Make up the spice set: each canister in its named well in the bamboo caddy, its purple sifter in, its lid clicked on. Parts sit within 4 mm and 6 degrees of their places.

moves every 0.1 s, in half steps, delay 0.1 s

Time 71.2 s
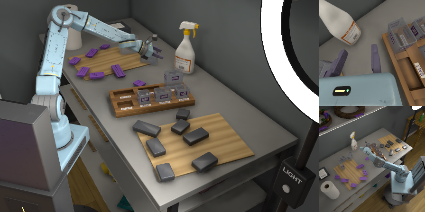C536 R510697620588546512511504401061e396638590

R490500526501506506500
R490502524499506506500
R490502524499506506500
R484502543500512510500
R473502573500520514500
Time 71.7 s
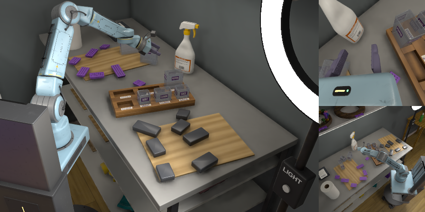C536 R507696627586551507506504400061e405631584

R466504590499522518500
R463508589499522518500
R468508578499522516500
R472510569498520514500
R475508563500516512500
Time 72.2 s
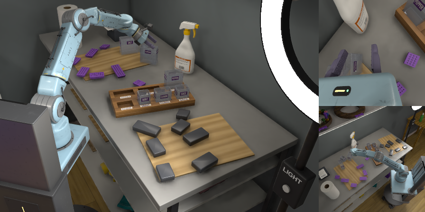C536 R498697649577563490485503401061e413642591

R477508558500514510500
R478512554499510506500
R482516551501506504500
R486514539500504502500
R492516526
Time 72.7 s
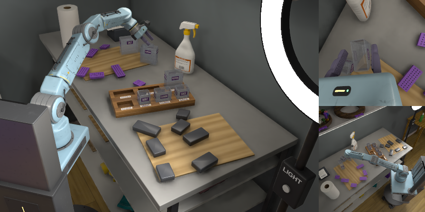C536 R492700665569570482474500403061e419663602

R496514513
R497508507
hold
hold
R502514500500502500500
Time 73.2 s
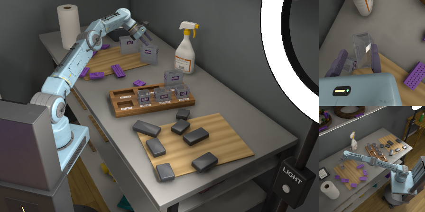C536 R490703669569570481473500404061e421672604

R502526500
R502534502
R500530500
R500532500
R500530500
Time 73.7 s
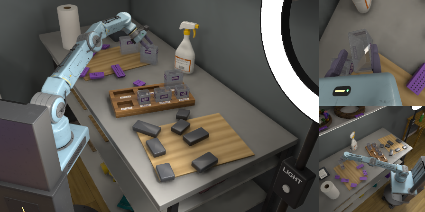C536 R491710669569570480472500404061e421673605

R501522504
R503510508500500500482
R503504508
hold
R500498502
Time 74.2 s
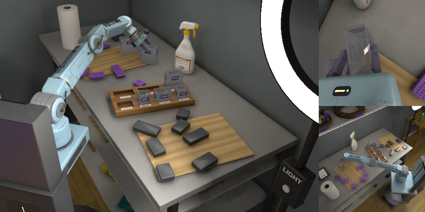C536 R491715670569570480473500404054e422678606

hold
hold
R500500500500500500496
hold
hold
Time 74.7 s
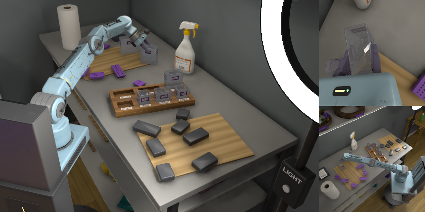C536 R491714670569570480472500404046e423679606

R497484496
R496468490500502500500
R493452479507508503500
R488448463513518508500
R479454445521534515500
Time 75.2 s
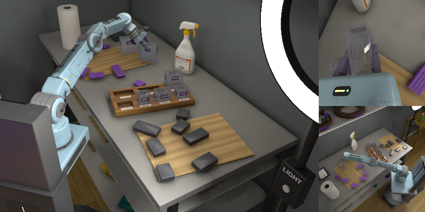C536 R491709668568571480470501405046e421672605

R473470433527550520500
R475484433527558520500
R476490435525560520500
R474494439521562519500
R475496441517562520500
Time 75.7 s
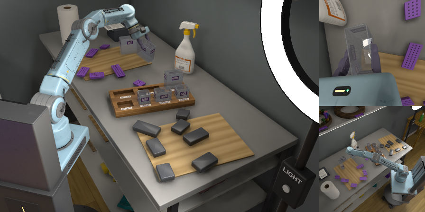C536 R484701651544586473431513429046e420652596

R477498441513564518500
R476498439511564517500
R474498439507566517500
R474496439503566518500
R477498441499566516500
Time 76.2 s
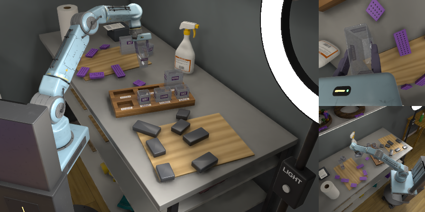C536 R477700635510594468402504483046e422642588

R477498441494564515500
R477500441490564516500
R478500441486564516500
R477500441482564517500
R477498441478562518500e507494491
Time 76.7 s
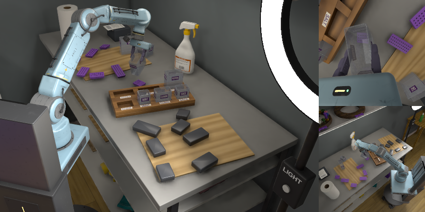C536 R471700618475591467410491543046e425636582

R477500441474560516500e507496493
R477502443470558517500e511496490
R476502435468556517500e512494488
R475506431466552517500e510494488
R478510435472540515500e507494491
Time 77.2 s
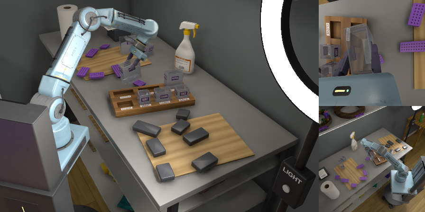C536 R464700601443576470450496586046e427634579

R483514442479526509500
R487516455487514506500
R492516475
R498512488
R499508496
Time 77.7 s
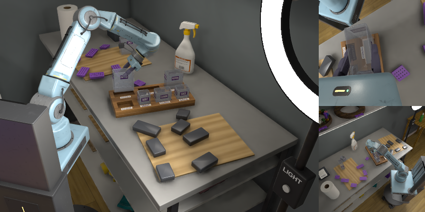C536 R459704588430566473470508595046e427633577

hold
hold
hold
hold
R500504500500502500500
R502508500
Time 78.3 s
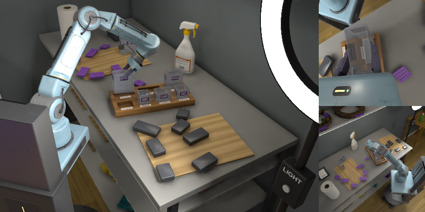C536 R459705588430566472470508595046e427633578

R502512500
R502512500
R500510500
R500508502
R503504506
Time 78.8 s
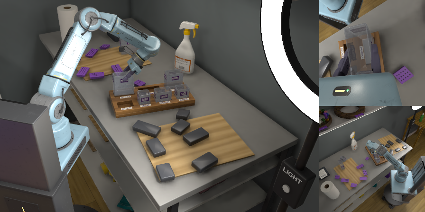C536 R460708588430566473471508595046e428635579

R503502506502500500500
R502502498508500499500
R499502492512500498500
R498502490512500498500
R499504492510500498500
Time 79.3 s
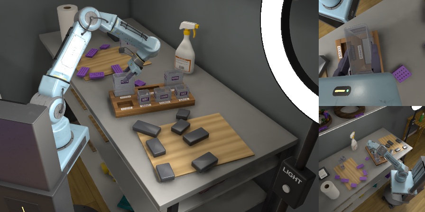C536 R460709587431569477471502596046e428634579

R499508494
R497510496
R500510498
R500508500
R500508500
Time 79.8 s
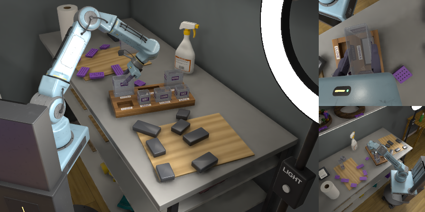C536 R460711586431570479471499596046e428634578

R500510500
hold
hold
hold
R500500500500500500512
R498498502
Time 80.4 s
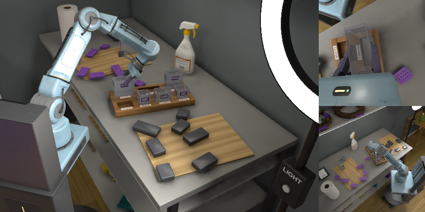C536 R460712586431570479471499596046e428635579

R497496507
R497494509
R499482504
R500468502e492488489
R500452510502500500500e489482483
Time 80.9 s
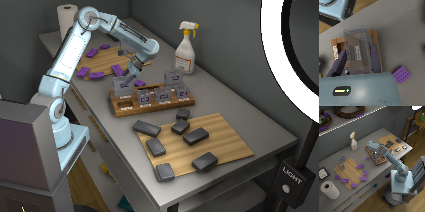C536 R459710587431570479471499596058e427634579

R500444526504496499500
R501456557517486495500
R501476585531474489503
R498490589538462486500
R500496577542456483500
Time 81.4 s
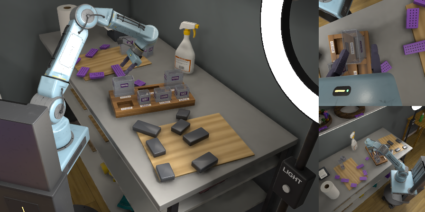C536 R459699599436575481460489591059e424630576

R504498564542454481500
R504500562542450481500e475494506
R503502560539448480500
R503502560535448478500
R503502560533446477500
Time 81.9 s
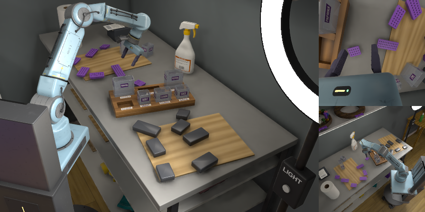C536 R460698617457590489422470555061e419629578

R503502560528444475500
R503502560524444474500
R505502560522442474500
R503502560520440473500
R505502560518442471500
